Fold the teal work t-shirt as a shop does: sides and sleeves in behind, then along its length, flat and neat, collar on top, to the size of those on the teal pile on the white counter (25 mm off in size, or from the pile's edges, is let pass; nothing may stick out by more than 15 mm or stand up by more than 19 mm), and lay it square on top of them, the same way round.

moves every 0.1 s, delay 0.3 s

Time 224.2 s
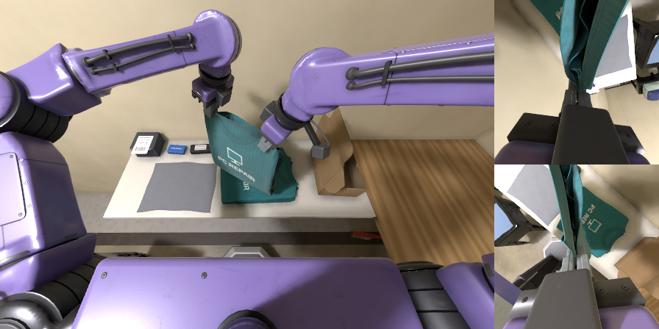C558 R510587317475594522567500575008e585506253 L472587349474594522434500425008e412543298 E500558

R478502502500515500500e470494500 L498503519500516500500
R477503502500515500500e469495500 L498503518501515500500
R477503502500515500500e470497502 L498503517501515500500
R477503501500515500500e473499505 L498503516500515500500
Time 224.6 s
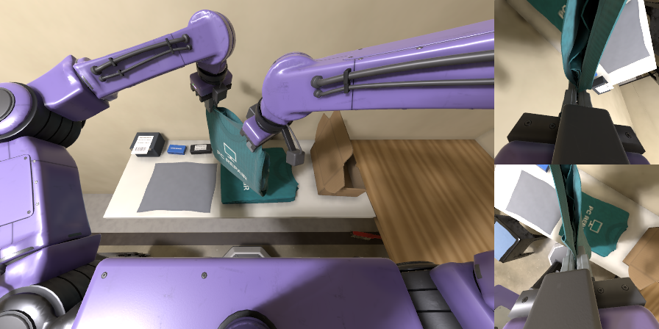C558 R502588317480594527580500560008e573503254 L471588357479594527420500440008e411550301 E500558

R477503502500515500500e476501507 L498503515500515500500
R476503502500514501500e477502509 L499503514500515500500
R477503502500513501500e477503509 L499503513501514500500
R477503502500513500500e478503510 L498503512501514500500
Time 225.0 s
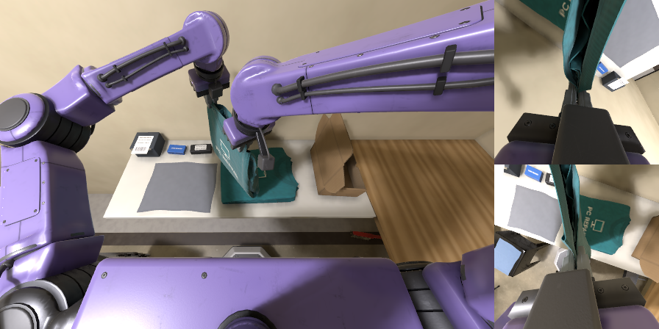C558 R495589318485594530589500546008e565503255 L471589362484594530412500453008e411554302 E500558

R478503502501513500500e479505511 L498503510501513500500
R478503502501512500500e480506512 L498503509500513500500
R479503502500511500500e481507512 L499503508500512500500
R480502502500511500500e483507512 L499503507500512500500
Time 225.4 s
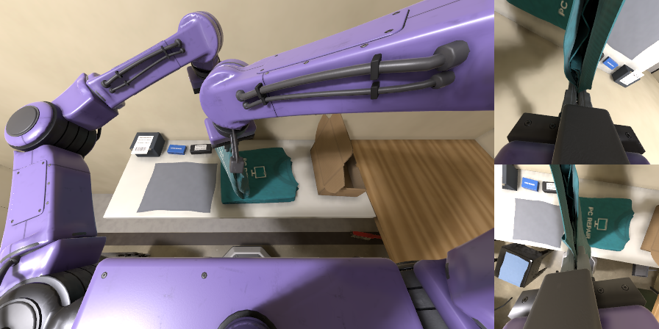C558 R487590319490594532595500531008e557504258 L470590367489594532405500468008e410559302 E500558

R481502502500510500500e484508513 L499502506501511500500
R482502501500509501500e486508513 L498502505500510500500
R484502501500508501500e487508511 L498502505500508500500
R486503501500507500500e488507508 L499502504500507500500
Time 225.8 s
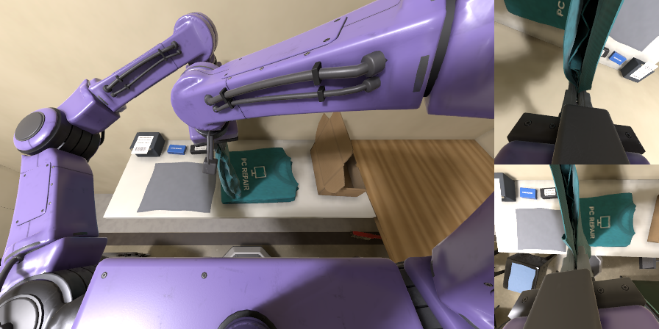C558 R480591320494594533598499518008e550506262 L470591370494594533402500482008e409563303 E500558

R491502501500505500500e491505505 L500501502500505500500
Re495502503 L500500501
hold
R500499499
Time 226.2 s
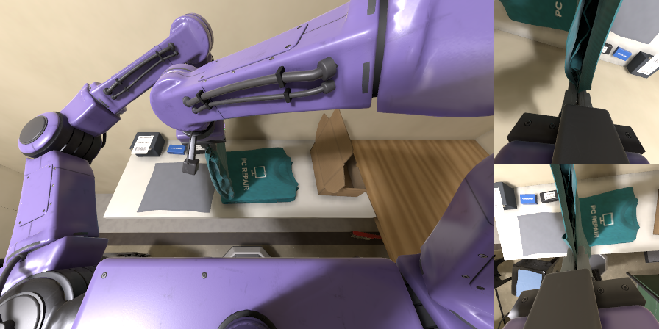C558 R474592321497594534600500509008e545508266 L469592371497594534400500491008e408565303 E500558

hold
hold
hold
hold
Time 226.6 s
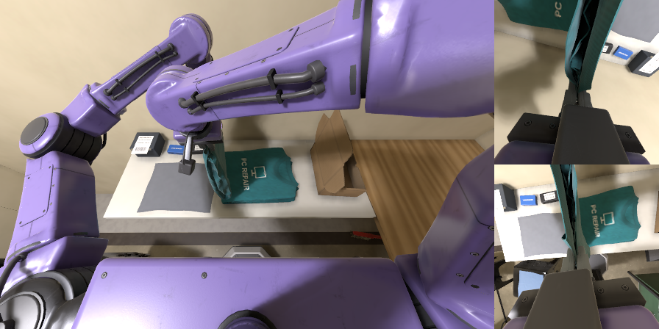C558 R473592321498594534600500507008e544509267 L469592372497594534400500493008e408565303 E500558

hold
hold
hold
hold
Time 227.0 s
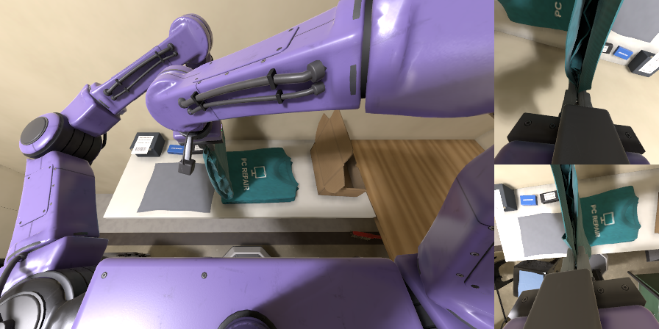C558 R473592321498594534600500507008e544509267 L469592371497594534400500493008e408565303 E500558

hold
hold
hold
hold
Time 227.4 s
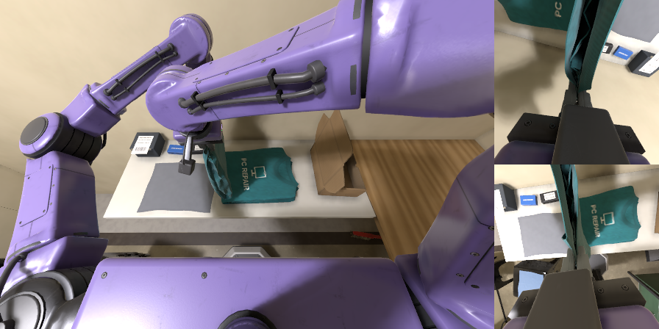C558 R473592321498594534600500507008e544509267 L469592371497594534400500493008e408565303 E500558

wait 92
R497500499500502500500 L500501500501503500500
R494501499500505501500e495503503 L500502500501505500500
R491503499500506501500e493505506 L500504499501506500500
R490505499500506501500e493506508 L500505499500506501500
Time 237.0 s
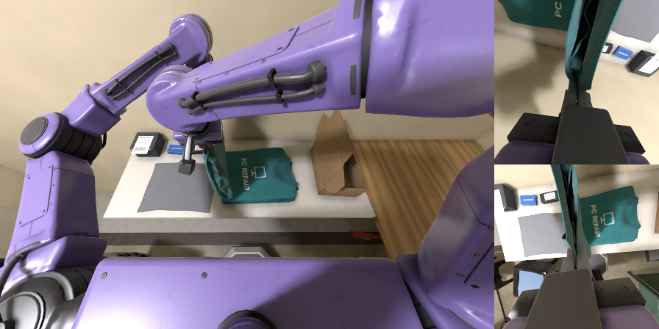C558 R473592321498594534600500507008e544509267 L469592371497594534400500493008e408565303 E500558

R491507499500505501500e493506507 L501507500500506501500
R492507500500505501500e493506507 L501508500500505502500
R493510499500505502500e494506508 L501510500500505502500
R494512499500504502500e496506508 L501511499500504502500
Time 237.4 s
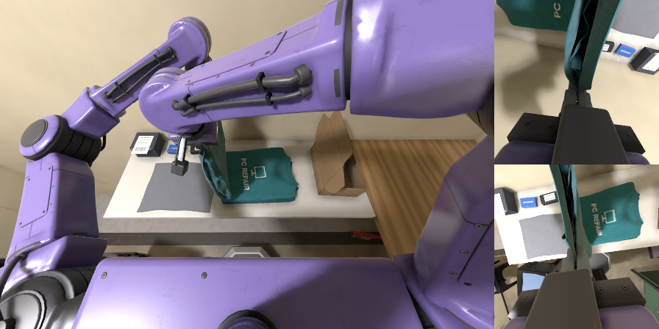C558 R471593321499594534600501502008e542510268 L469593371499594535400500498008e407567302 E500558

R497513499500503503500e500505509 L502513499500503502500
R501514500e504505510 L503514500
R505512500500499502500e509503510 L505513501500500502500
R509511500500498502500e513503510 L506512501500499502500
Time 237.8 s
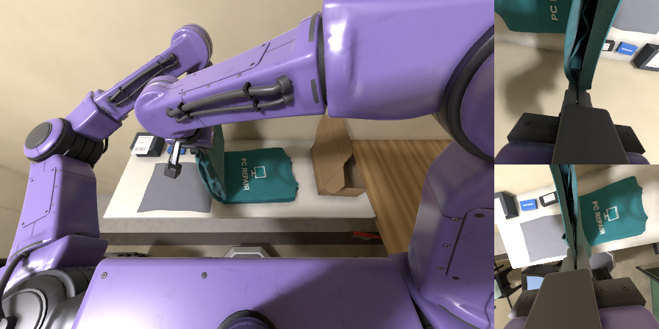C558 R468597320499594534600502496008e540513271 L469597371499594535400497504008e407569302 E500558

R512509500500498502500e514500507 L508509501500498502500
R514508500500498502500e514499505 L509508500500498502500
R514507500500498501500e514498502 L510506500500498501500
R514506501500498501500e514498502 L511506500500498501500
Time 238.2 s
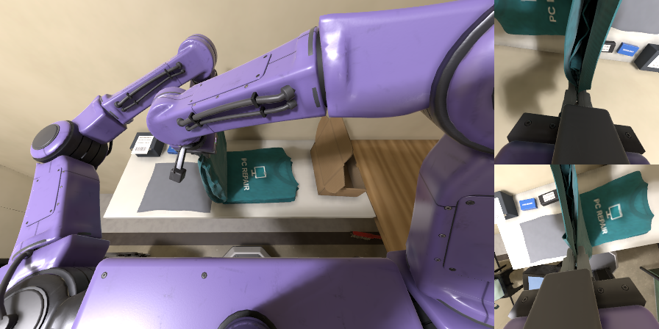C558 R469601321497594534600505496008e542514274 L471601371497594535400495504008e408571303 E500558

R515506501500498501500 L511505501
R515505501500498501500 L511505501501498501500
R516505500500498501500 L512505501
R516505500500498501500 L512505501500498501500
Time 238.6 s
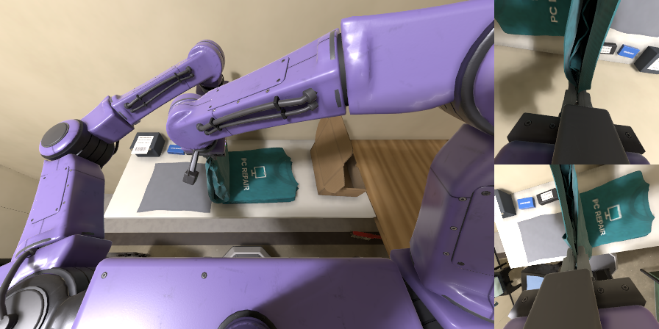C558 R474604321494594534600507498008e547513276 L474604372495594534400494502008e411571304 E500558

R516505500500498501500 L513505501
R515506501 L513506501500499501500e514503505
R515506501500499501500 L512507501500499501500e514504505
R515507501500499501500 L512507500500499501500e514504505
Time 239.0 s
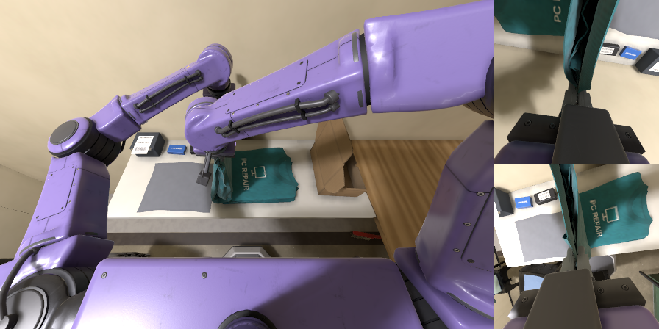C558 R480606321492594534600508501008e552512276 L478606372493594534400493499008e415571306 E500558

R515507501500498501500 L512507501500498501500
R515508501 L512507500
R515508501e513502503 L512508501501499501500
R515508501500499501500e513502503 L512508501501499501500
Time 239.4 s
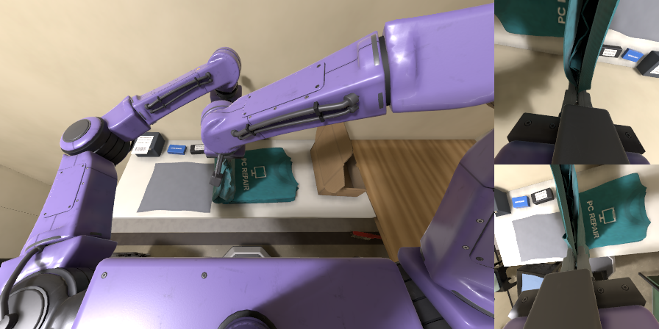C558 R484608321491594534600509503008e555512276 L482608372491594534400492497008e419572307 E500558

R514509500500499501500 L512509501500499501500
R514509500500498501500 L512509501500499501500
R514509500 L512509501500499502500
R513508501500499501500 L512509500
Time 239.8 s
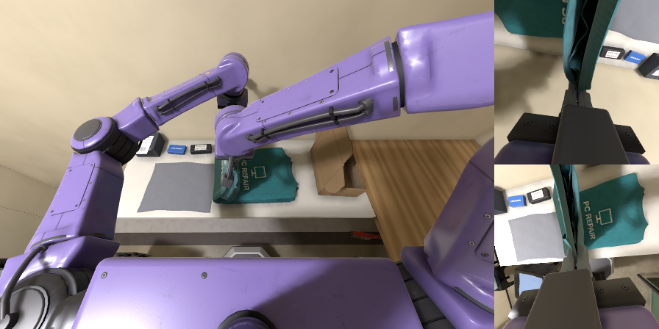C558 R489611322489593534599510504008e560512276 L486611373490593534401491495008e423572308 E500558

R513509501500500502500 L512509500500500502500
R512509500 L512509500
R512509500499500502500 L511509501500500502500
R512508500 L511509501
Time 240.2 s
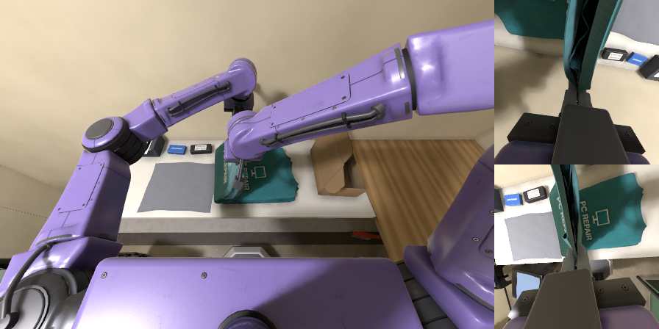C558 R494614322488593534599511506008e563513277 L490614373487593534401489494008e427573309 E500558

R511509500499500502500 L510509501500500502500
R511509500 L510508501500500502500e514505501
R510509501500500502500 L510508500e512507500
R510509500e507503502 L510508500
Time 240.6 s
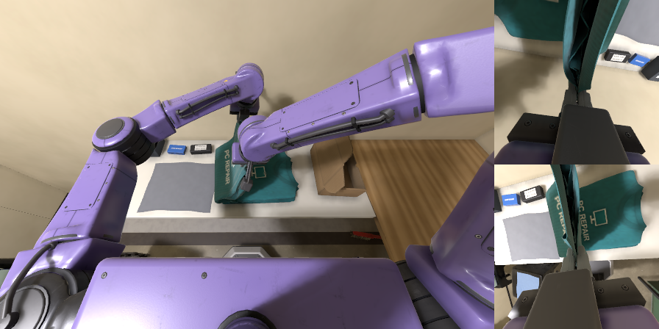C558 R499617322486593533599513506008e566513277 L494618373485593534401487494008e433574309 E500558

R509508500e507503502 L509508501500500501500
R509508500500500501500e506504502 L508509501500500502500
R508507501 L508508501
R508507501500500501500 L508507500
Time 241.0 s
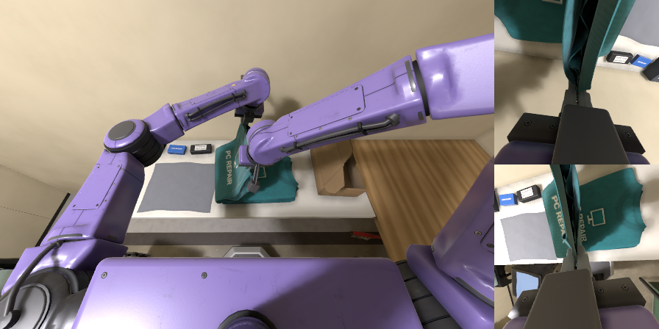C558 R502620323484593533599515506008e567513277 L497620373484593534401485493008e436576309 E500558

R507507500500500501500 L507507500
R506507500 L506507500500500501500
R506506500500500501500 L506506500
R506506500 L506505500
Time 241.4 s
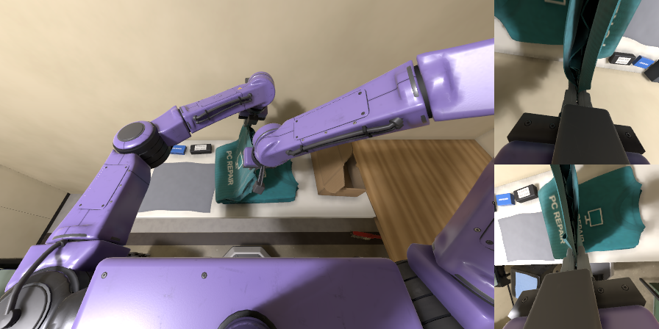C558 R505623323483593533598516506008e569514278 L501623374483593533402484493008e440577309 E500558

R504504500500500501500
L502502500
hold
hold
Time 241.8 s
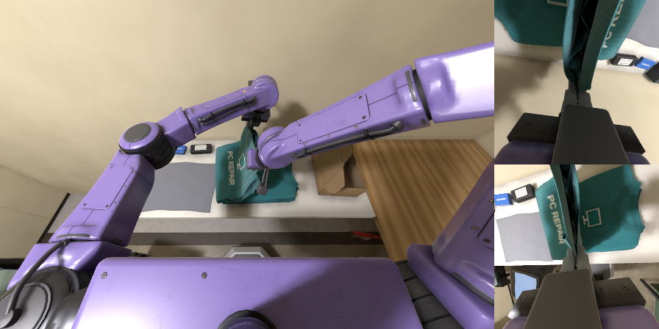C558 R507625323482593533598517506008e569514278 L502625374482593533402483493008e442577309 E500558

hold
hold
hold
hold
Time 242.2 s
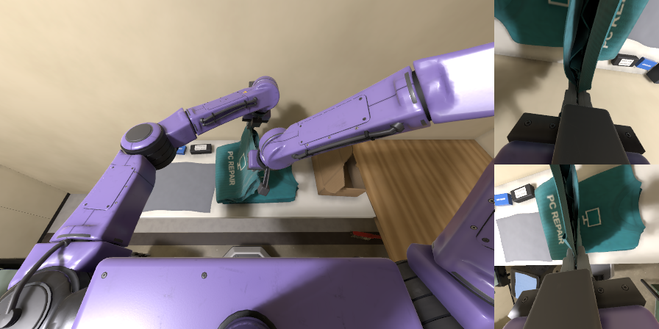C558 R507626323481592533598517506008e569514278 L503626374482593533402483493008e443578309 E500558

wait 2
R499499499 L498500500500500501500
L497500499 B501500498
R498499498500499500500 L496499499 B501500495
R497500498 L497499498 B502500492
R497500498 L496500498500499500500 B502500490
R495500497500499500500 L493500497 B502500488
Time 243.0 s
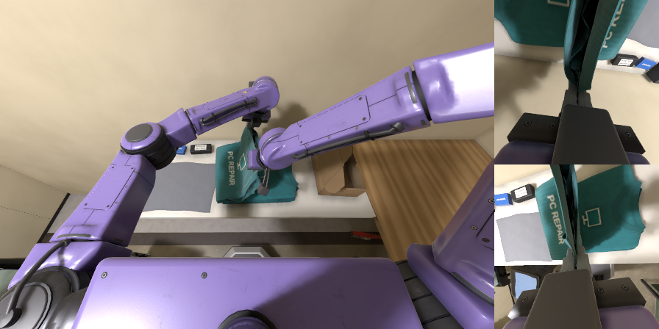C558 R507626323481592533598517507008e569514278 L502626374481592533402483493008e443578309 E500558

R493500497500498500500 L489500497500498500500 B503500486
R491500496500497500500 L487499496500498500500 B504500484
R489500496500497500500 L484500496500497500500 B504500483
R488500495500497500500 L481500495500496500500 B504500481
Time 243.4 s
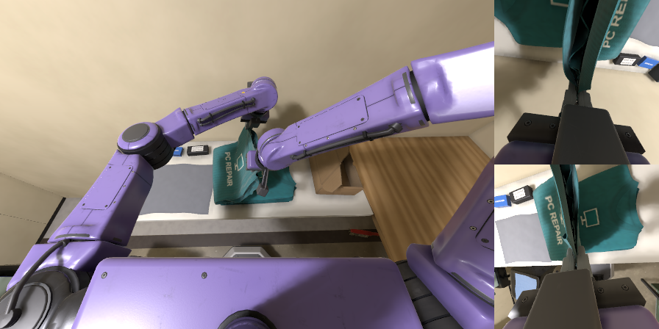C558 R506626322481593533598517508008e568514278 L500626373481592533402483492008e440577310 E500558

R486500494500496500500 L479500494500496501500e481502499 B504500480
R485499493500496500500 L477499492500496501500 B504500479
R483500493500495500500 L475500492499496501500 B505500478
R483500494500495501500 L473500492499495500500 B505500476
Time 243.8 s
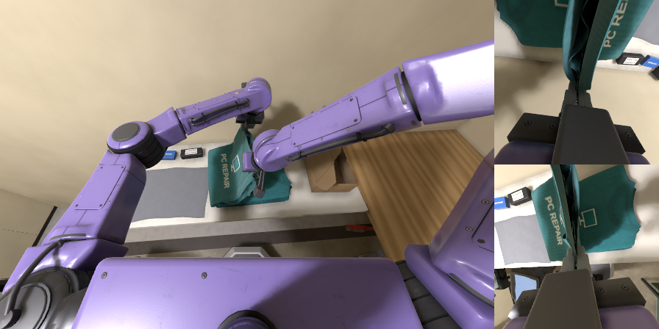C558 R502626321480593532598517511008e566514278 L496626372480592533402483489008e435577309 E500558

R481500494500495501500e495505506 L472500492499495500500 B505500475
R481500493499495500500e495505507 L472500491500495500500 B505500475
R480499491500494500500e493505506 L471499490500494501500 B506500476
R480499491500494500500e491503505 L470500489500494501500 B506500476
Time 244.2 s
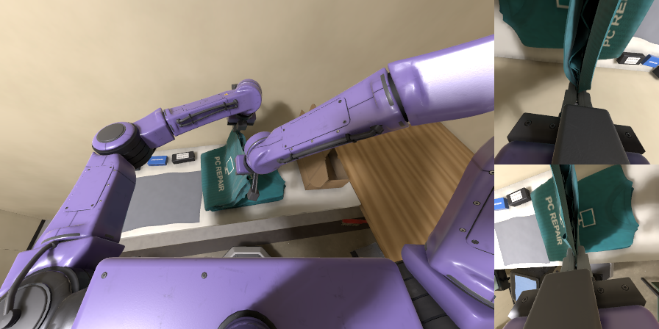C558 R497626319479592531597517516008e563515280 L488626369478592532403483484008e428577309 E500558

R480499491500494500500e490503504 L469500489499494500500 B505500475
R480500491500494500500 L469500488500494500500 B505500475
R480500490500494501500 L470499487500494500500e475500491 B505500476
R480500490500494501500 L470500487500494501500e475499490 B505500477
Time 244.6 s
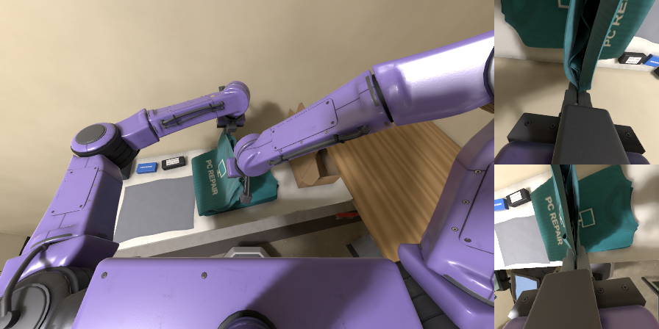C558 R490626317476592530596517523008e560516282 L478626366476592530404483477008e418576307 E500558

R481500490500494500500 L471500487499495501500e476501489 B505500478
R482500490500494500500 L472500488499495501500 B505500479
R482499491500495500500 L473499488500495500500 B505500480
R483500491499495500500 L475500488500495500500 B504500481
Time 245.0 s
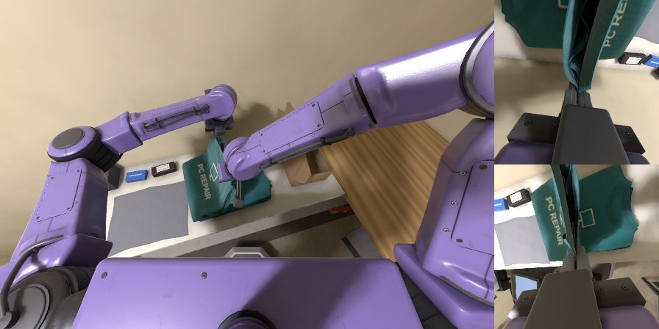C558 R482626313474592528594517530008e556518283 L466626361474592528406483469008e407575304 E500558

R485499491499495500500 L476500488500495500500 B504500483
R486499491500495500500 L478499488499495500500 B503500485
R487500492500496501500 L480500489499496500500 B503500487
R488500493500496501500e495505502 L482500490499496501500 B502500489
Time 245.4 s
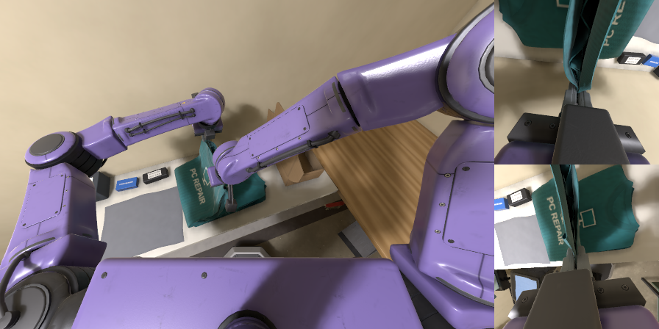C558 R477626310473593526592517535008e553519283 L458626358473592527408483464008e401575299 E500558

R489500494e497505503 L484500491500497501500 B502500491
R491500495500497500500 L486500493500497501500 B502500493
R493500496500498500500 L489499494500498500500 B501500495
R494500497500498500500 L491500496500498500500
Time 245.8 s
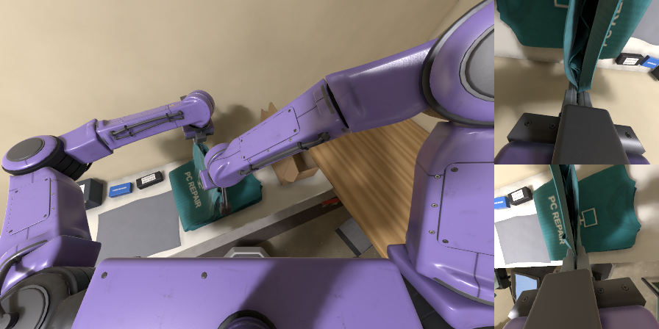C558 R472626308471593524590518540008e550520284 L450626354471593525410483460008e395574296 E500558

R495499497500498500500 L493499496
R496499497 L494499497500499500500
L496499498
R499500500 L497500499
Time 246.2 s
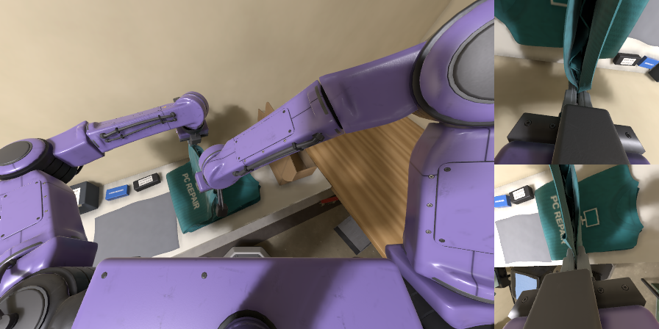C558 R469626306470593524589517543008e549521285 L446626352470592524411483457008e392573293 E500558

hold
hold
hold
hold
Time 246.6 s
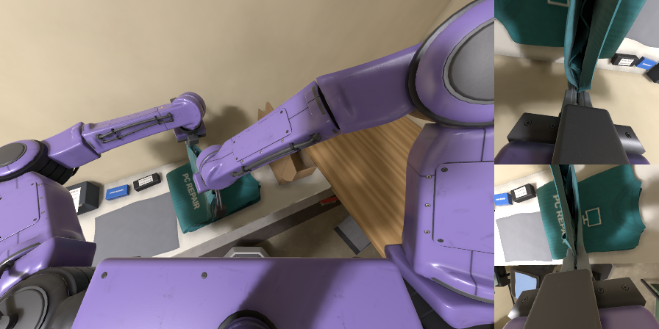C558 R468626306470593523588517544008e549521285 L444626351470593524412483456008e390573292 E500558

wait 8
R502501501 L502500501
R505502502500499500500 L505501502
R507502503 L507502504499500501500
R508503503 L509503505
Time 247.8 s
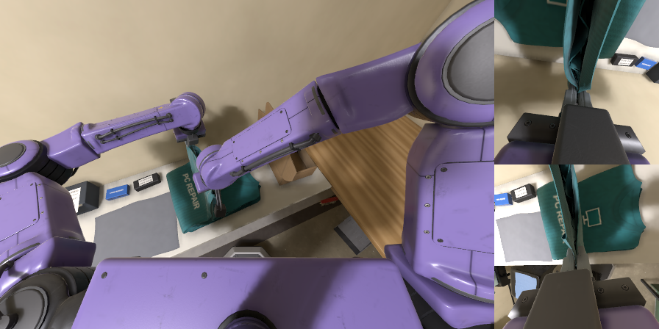C558 R468626306470593523588517544008e549521285 L444626351470593524412483456008e390573292 E500558

R509503504500500501500 L510504505
R510505504 L510504505
R510505505499501501500 L510505505
R510505505 L511505505500501501500
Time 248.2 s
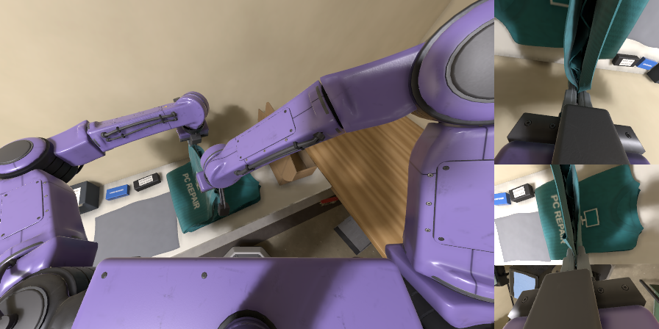C558 R470627307470593523588517545008e550521286 L447627352470593523412482456008e392573294 E500558

R511506505 L511507505
R512507505500500501500 L512507506
R512509505499500501500 L512508506500500501500
R511510505 L512509506500500502500
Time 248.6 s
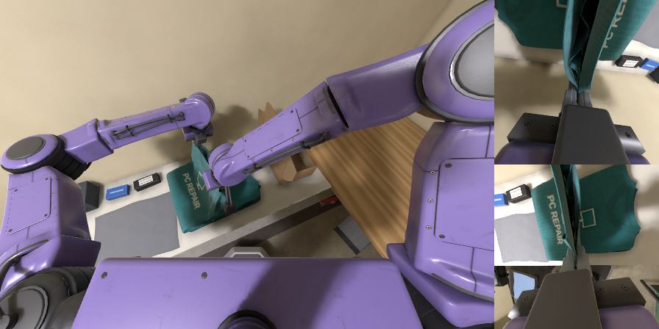C558 R474628309469592523588519544008e552521286 L450628354469592523412482456008e396573296 E500558

R511511506499500502500e507505506 L511511506499500502500e514508508
R512512506e506505505 L511512506
R512512506499500502500 L511513506499501502500
R512513505 L511513506
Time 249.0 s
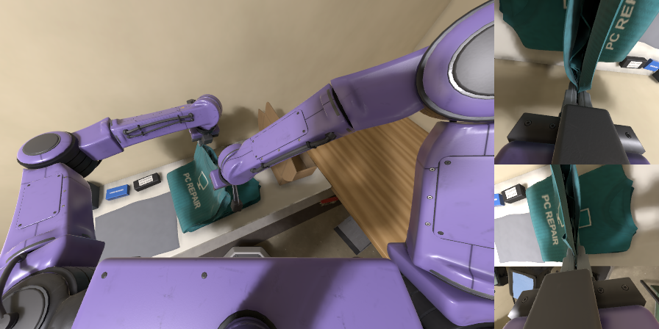C558 R478632311468592522588520544008e554522288 L455632356468592523412480456008e401575300 E500558

R511513505499500501500 L511513505499500502500
R511513505500500501500 L510513505
R510513505500500502500 L510513504
R510513505 L510513505500500501500
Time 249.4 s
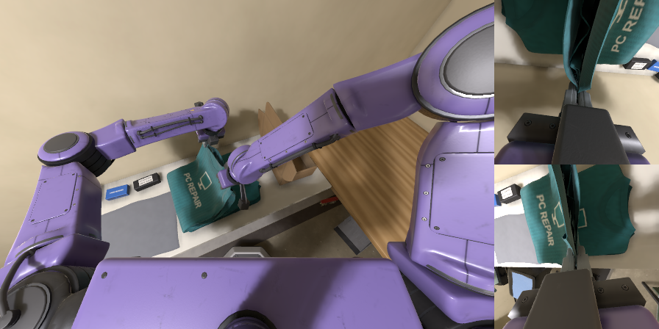C558 R482636313466592521587522544008e556523289 L458636358466592522413478457008e405577302 E500558

R509513505499500501500 L509513505
R509513504499500501500 L509512505500500502500
R509512504 L508512504
R508512503499500501500 L508512503
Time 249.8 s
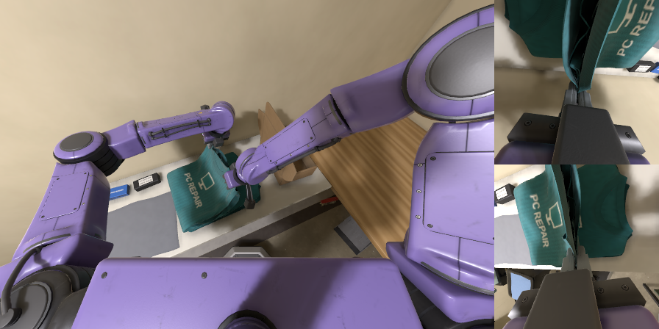C558 R485640314465591521587523544008e555524290 L462640360465591521413477456008e410579304 E500558

R508511503 L507511503499500501500e510509502
R507510503 L506510503
R506509503500500501500 L505509503
R505508503 L505508502
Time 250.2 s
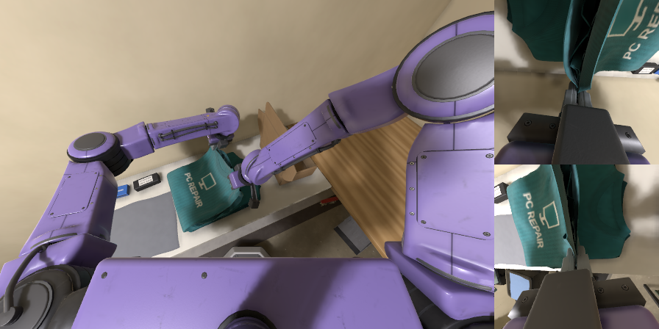C558 R488645316464591520587525543008e556527292 L465645361464591520414475456008e415581305 E500558

L503505502
R502502500
hold
R500500499 L500500499
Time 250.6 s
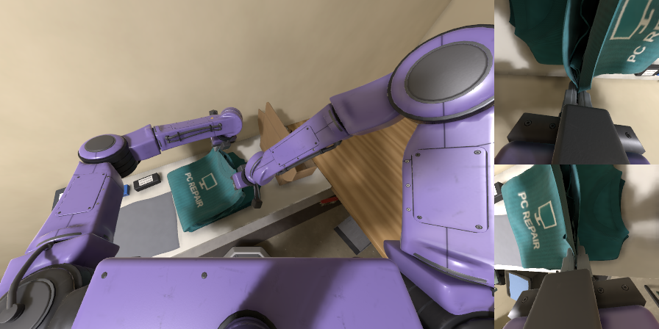C558 R490648317463591520586526543008e558530295 L466648362463591520414475456008e417583306 E500558

hold
hold
L500500500500500501500
hold
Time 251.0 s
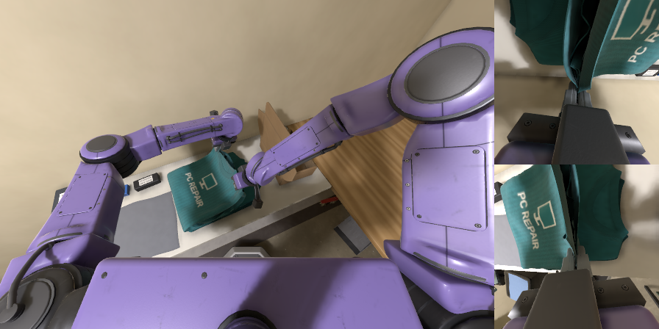C558 R490648317463591520586526543008e559531295 L467648362463591520414475456008e418584306 E500558

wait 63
R501502500 L502501501
R503504501 L503503501499500501500
R504506502499500501500 L504506502
R505506503 L505507502499501502500
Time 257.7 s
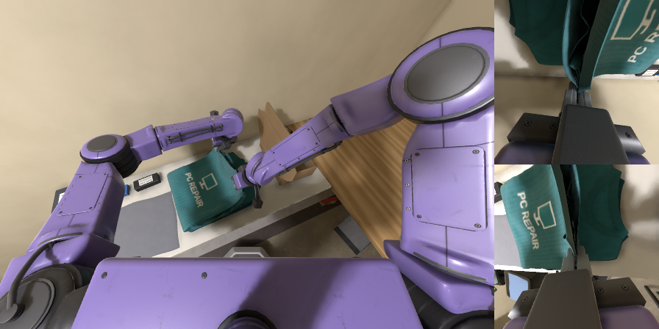C558 R490648317463591520586526543008e559531295 L466648362463591520414474456008e418584306 E500558

R505507503 L505508503
R505508502 L505508503
R506510502499500501500 L505509502499500501500
R506510503 L505510503
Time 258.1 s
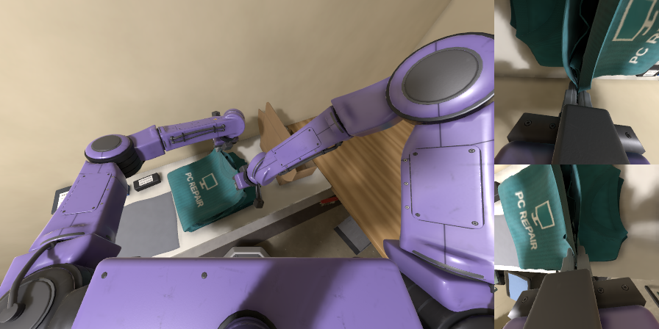C558 R491650318462591519586527543008e561533297 L468650363462590519414473457008e421585306 E500558

R506511503499500502500 L506511503499500502500
R505511503 L505511503e510509500
R505512502499500502500 L504511502500500502500
R504512502 L504512501499500502500
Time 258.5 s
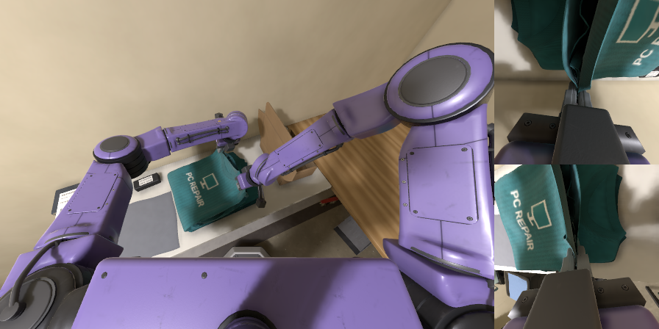C558 R493653318462590518586528543008e563536299 L469653364461590518414472457008e423586307 E500558

R504512501499500502500 L503512502
R504512501 L504512502499501502500
R504512502499500502500 L503512502
R503512502 L504512501499500502500
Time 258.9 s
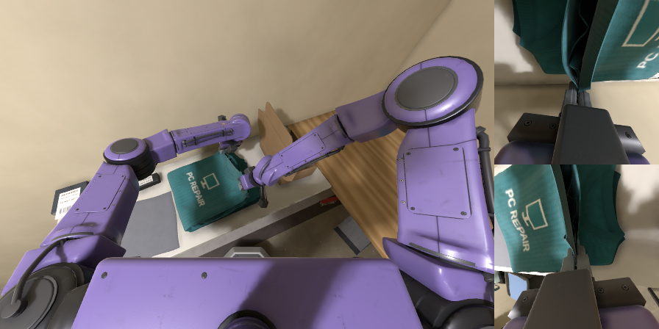C558 R495657319460590518585530543008e567541301 L471657364459589518415470457008e427588307 E500558

R502511501499500502500 L503511501499500502500
R502510500 L502510501
R502509500499500502500 L501509501
R501508501 L501508500500500501500
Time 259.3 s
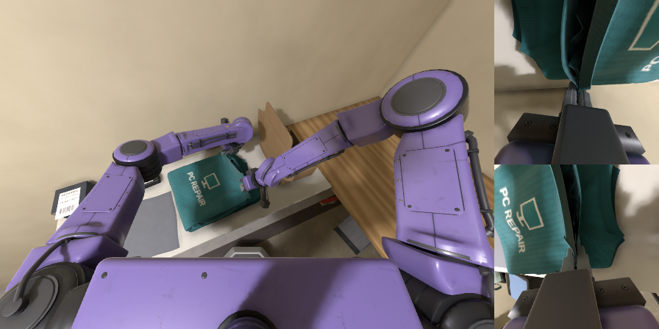C558 R496661320458589517585532543008e570547303 L472661365457589517415468458008e431590307 E500558

L500506500
R500503500
hold
hold
